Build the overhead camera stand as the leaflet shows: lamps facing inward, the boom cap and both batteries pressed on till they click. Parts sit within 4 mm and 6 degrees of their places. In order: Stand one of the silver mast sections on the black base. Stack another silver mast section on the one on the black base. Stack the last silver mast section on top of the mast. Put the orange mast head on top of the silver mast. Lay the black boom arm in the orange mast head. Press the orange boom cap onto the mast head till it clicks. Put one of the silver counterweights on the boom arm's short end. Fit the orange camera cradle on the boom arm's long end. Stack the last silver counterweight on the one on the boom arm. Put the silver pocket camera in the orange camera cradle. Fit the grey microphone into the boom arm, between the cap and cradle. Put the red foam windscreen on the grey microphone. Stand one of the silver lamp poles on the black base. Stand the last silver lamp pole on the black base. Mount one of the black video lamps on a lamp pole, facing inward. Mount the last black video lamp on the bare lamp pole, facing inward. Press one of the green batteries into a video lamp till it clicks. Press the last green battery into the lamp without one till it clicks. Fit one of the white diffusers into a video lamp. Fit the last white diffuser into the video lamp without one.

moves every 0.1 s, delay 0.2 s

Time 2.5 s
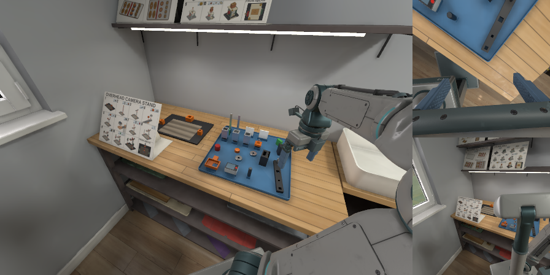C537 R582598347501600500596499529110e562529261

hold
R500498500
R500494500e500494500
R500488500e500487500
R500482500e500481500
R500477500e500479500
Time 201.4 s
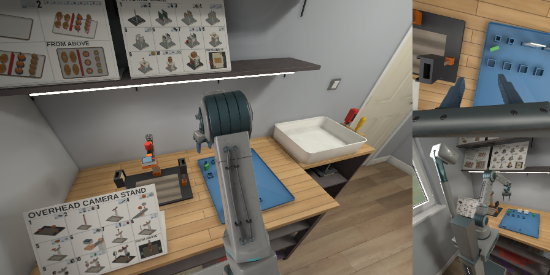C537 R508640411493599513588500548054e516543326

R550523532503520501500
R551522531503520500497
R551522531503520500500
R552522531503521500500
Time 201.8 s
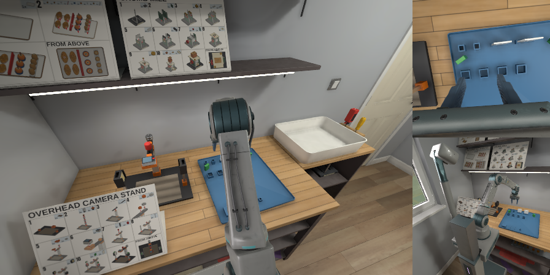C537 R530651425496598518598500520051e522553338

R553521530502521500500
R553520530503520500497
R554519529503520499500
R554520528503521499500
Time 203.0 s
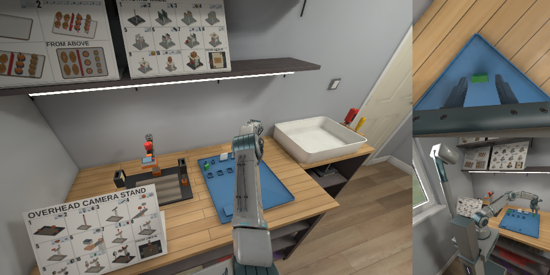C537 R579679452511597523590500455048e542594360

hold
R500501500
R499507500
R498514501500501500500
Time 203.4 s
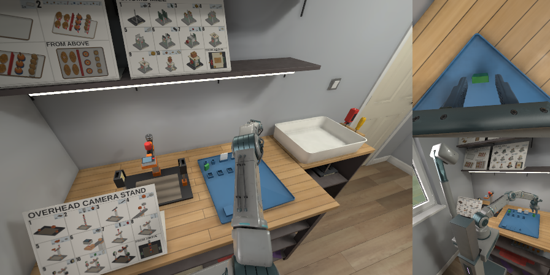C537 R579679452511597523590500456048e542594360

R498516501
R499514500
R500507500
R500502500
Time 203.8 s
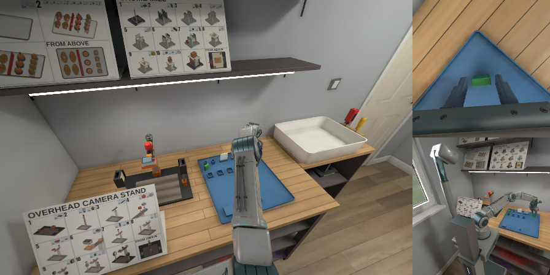C537 R579685452511597523589500455048e542598361

hold
R500500500500500500460
R500500500500500500460
R500500500500500500460
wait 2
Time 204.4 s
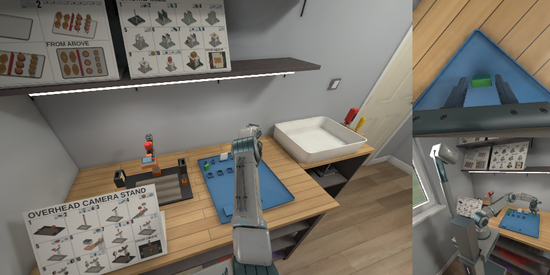C537 R579685452511597523589500455048e542598361

R500500500500500500468
hold
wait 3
R500487499
R498473498500499500500
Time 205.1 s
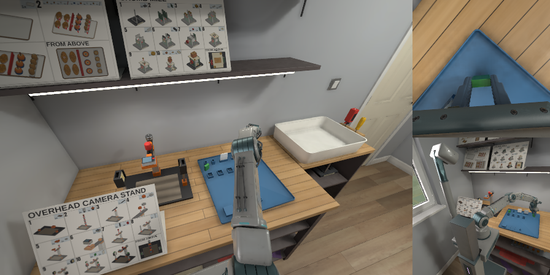C537 R579685452511597523589500455032e542598361

R490460495500494500500e489468491
R481456490500488500500
R468460483500480500500
R457468477500474500500
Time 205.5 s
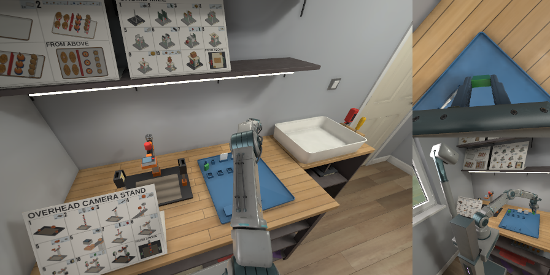C537 R575670450509597524593500463032e539585358

R451474473499470500500
R447478472499467500500
R447480471499466500500
R447479471500467500500
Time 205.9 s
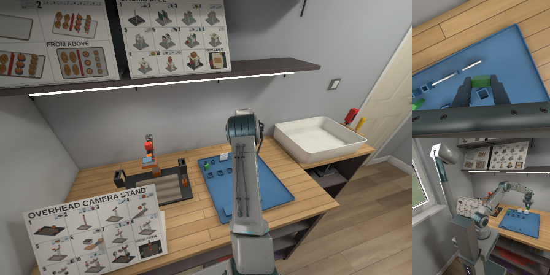C537 R554658440498597526600500507032e533564347

R447479470499467500500
R447479470499467500500
R448480471499466500500
R448480471499466500500
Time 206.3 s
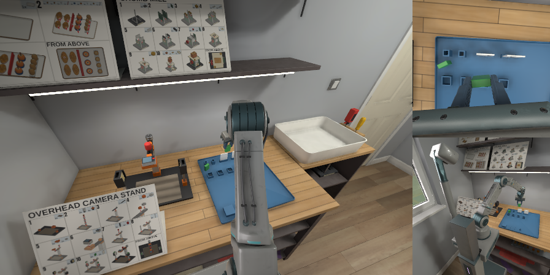C537 R531649427487597522584499554032e531550336

R448479470499467500500e492484481
R449479470500467501500e491486482
R449479470500467501500
R449479470499467500500
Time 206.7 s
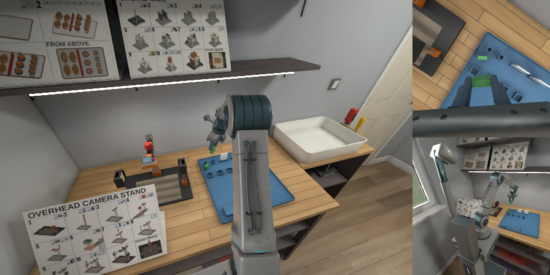C537 R508640414477597513547499588032e527543327

R450479470499467500500
R450481470499468500500
R455492473500470500500
R462504477500474500500
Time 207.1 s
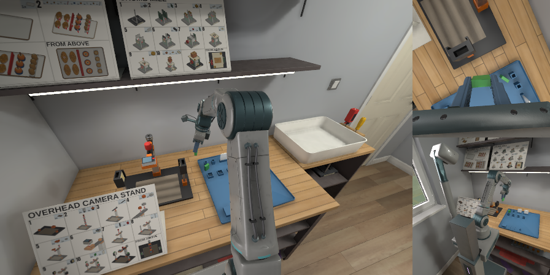C537 R486631401474597500499500600032e523539322

R477516486499485500500
R492521495500495500500
R499515499
hold
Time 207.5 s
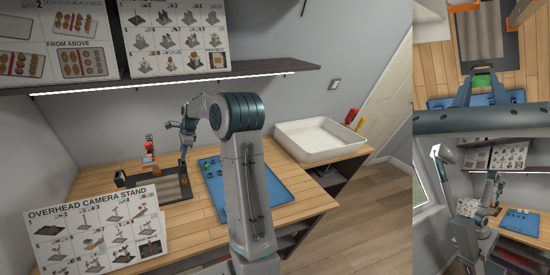C537 R475636394475597493474500597032e521541324

hold
hold
R500500501
R500501502
R500503502
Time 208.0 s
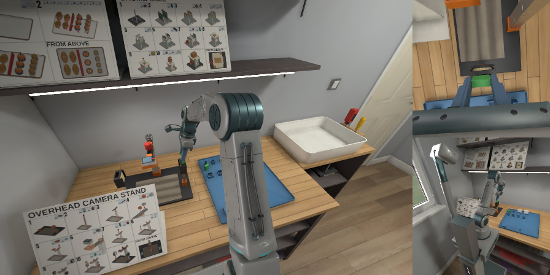C537 R475637394475597493474500597032e520541324

R500505501
R500506501
R500506500
R500505500
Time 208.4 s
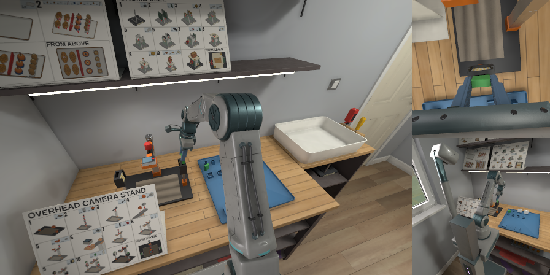C537 R475639395475597493474500597032e520542325

R500505500
R500505500
R500506500
R500508500
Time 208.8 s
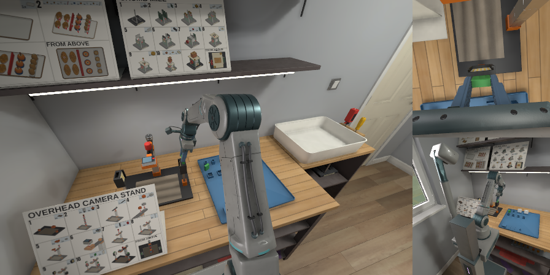C537 R475641395475597494474500597032e520543326

R500507500
R500507500
R500508500
R500510500
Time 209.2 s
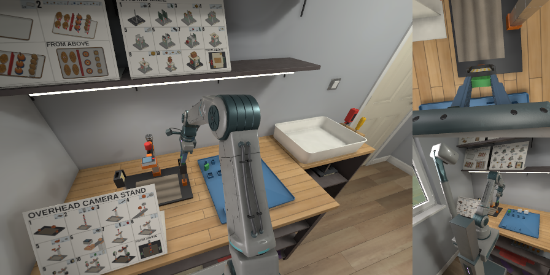C537 R475643395475597494474499597032e520543327

R500511500
R500509500
R500510501
R499512501
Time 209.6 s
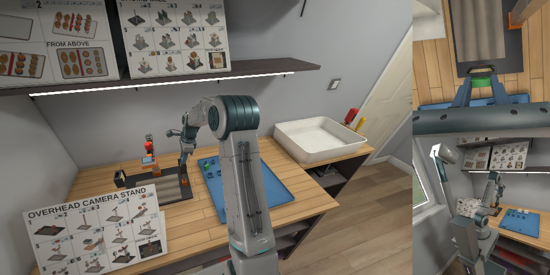C537 R475645395475597494474500597032e520544328

R499501501
R500501500
hold
hold
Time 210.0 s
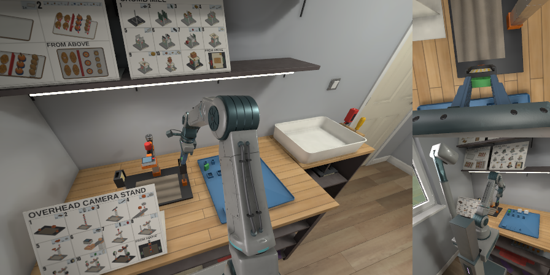C537 R475644395475597493474500597032e520544328

R500501500
hold
R500500500
hold
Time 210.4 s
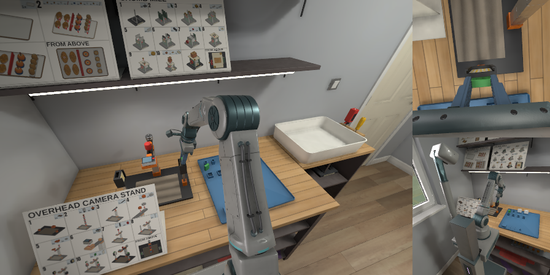C537 R475644395475597494474500597032e520544328

hold
hold
R500500500500500500512
hold
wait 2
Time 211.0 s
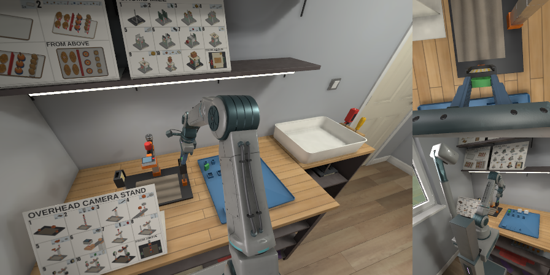C537 R475644395475597493474500597044e520544328

hold
hold
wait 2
R501488500
R503476502500502500500
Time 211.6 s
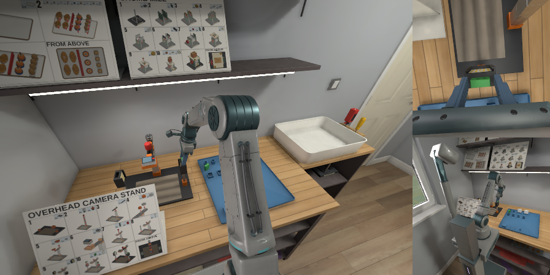C537 R475644395475597493474500597044e520544328

R512475511500512499500
R522485521500522498500
R529509529500528497500
R532531531500531496500
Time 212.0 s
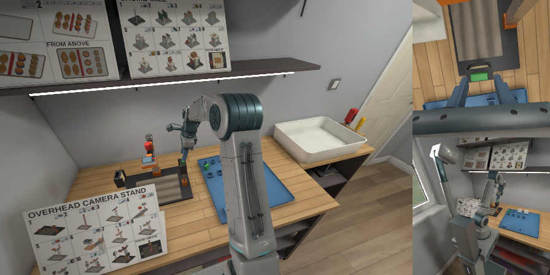C537 R478636398476597497486500599044e521542325

R533542532499532496500
R533543532499532496503
R534544531499531497500
R531544529499529497500
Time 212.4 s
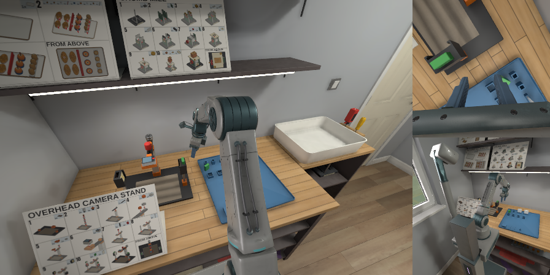C537 R493649412482598505532501595045e520550334

R524545522499523497500
R516545514500516498500
R508538507500508499500
R503528503
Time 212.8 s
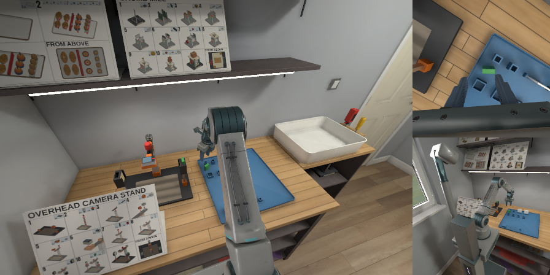C537 R504669422489599509566501575047e518562345

R500514501
R500504500501500500500
hold
hold
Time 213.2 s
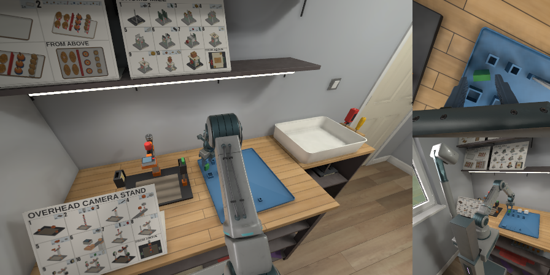C537 R506679424490599509569500572047e518566348

R500507500
R500514501
R500515501
R500512501
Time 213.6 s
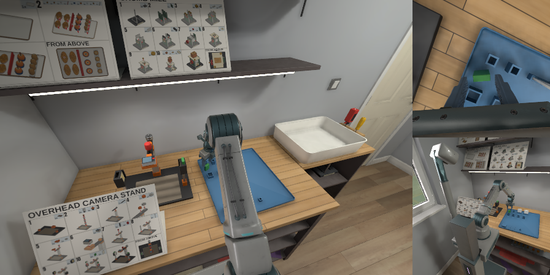C537 R506681424490599510569500572047e518568349

R500507499
R500502500
hold
R500500500500500500460
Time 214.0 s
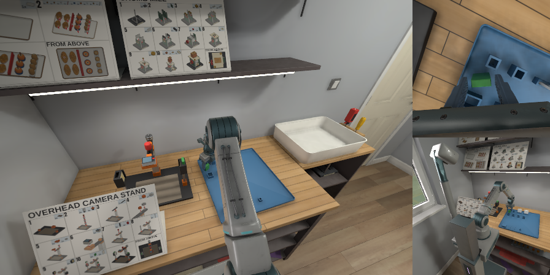C537 R506685424490599510569500572047e518570350

R500500500500500500460
R500500500500500500461
hold
hold
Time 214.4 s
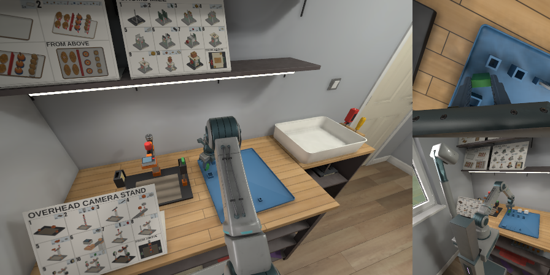C537 R506685424490599510569500572032e518570350

hold
R500488500
R500474499
R499461498
R498454498e497477483
R495451497500499500500e496476481
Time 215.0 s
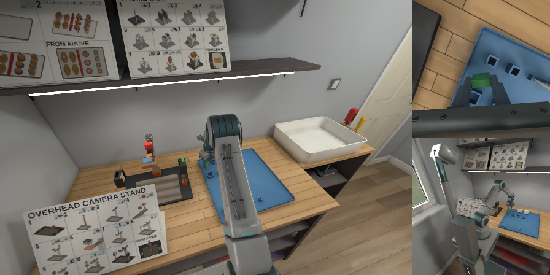C537 R506675424490599510569500572032e518564346

R491450494500497500500e497476480
R486451490500495500500
R480453487499494500500
R473456483499492500500
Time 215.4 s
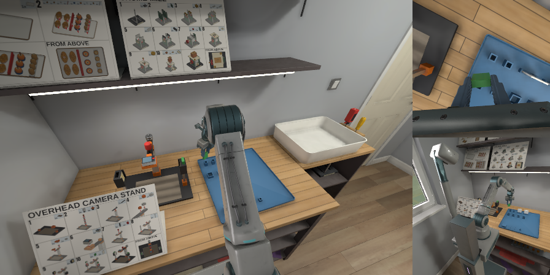C537 R502654421489599510566500575032e516553337

R467459479500490500500
R463463475500489500500
R460466473499488500500
R458469473499487500500
